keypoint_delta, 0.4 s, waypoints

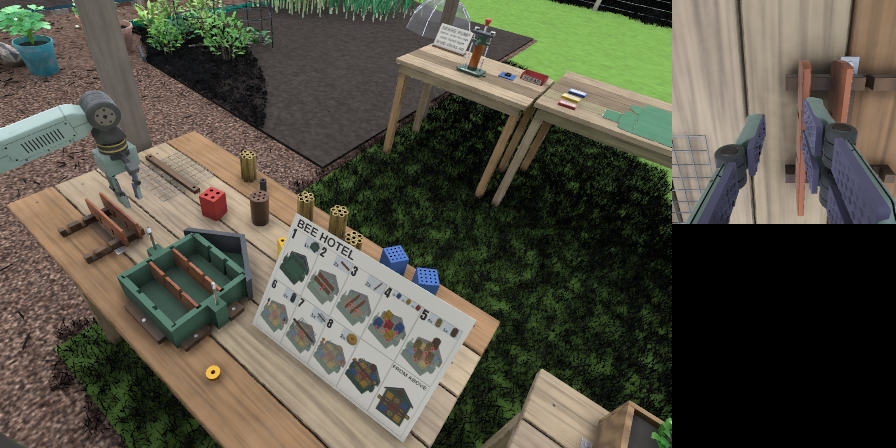R -484 690 789, 0 100 0, -63 0 -78, 28. Base. Camera 821, 7 68 73, 99 -10 0

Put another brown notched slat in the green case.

R440519520499499500499499500
